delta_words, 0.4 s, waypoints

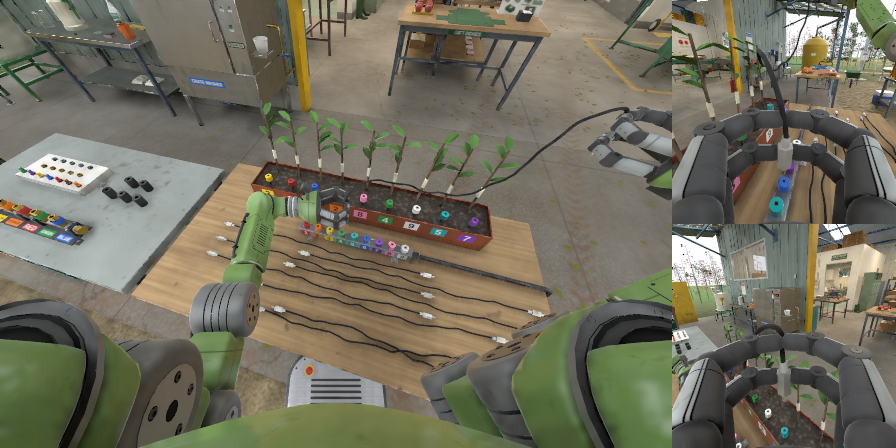R 452 211 347, -50 0 87, 87 0 50, 0, tips 18 -7 132, 18 6 131, -18 11 128, -18 -12 128. L 43 504 412, 100 2 1, 1 1 -100, 0, tips 19 7 128, 18 -7 128, -18 -10 127, -18 12 128. Base. Head 0 55. Camera 1528, 0 82 57, 100 0 0

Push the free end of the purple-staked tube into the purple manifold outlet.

R right 51 down 89 near 21 tipaway 0 open 1t500526475i500464461m500466470r500535470 L left 7 up 7 away 2 tipnear 1 ccw 2t499475481i500536468m500534472r500465470 B500500500
